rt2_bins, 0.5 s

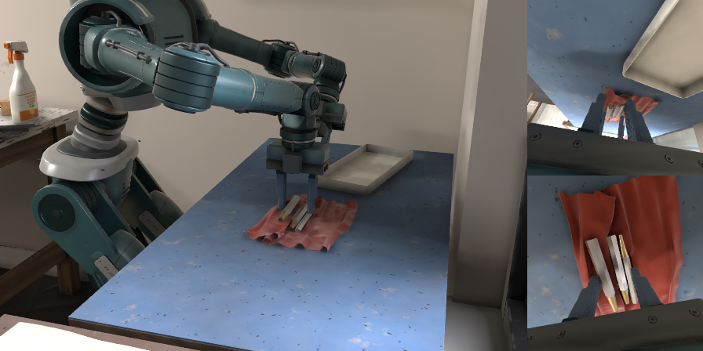R 403 -201 32, 0 0 -100, 98 -19 0, 47. L 418 -7 75, -12 -57 -81, 98 -19 -1, 30. Base. Camera 502 -1342 475, -13 94 -32, 99 15 1

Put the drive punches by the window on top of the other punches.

0 121 130 128 128 128 134 200 128 128 128 128 128 128 186 128 128 128
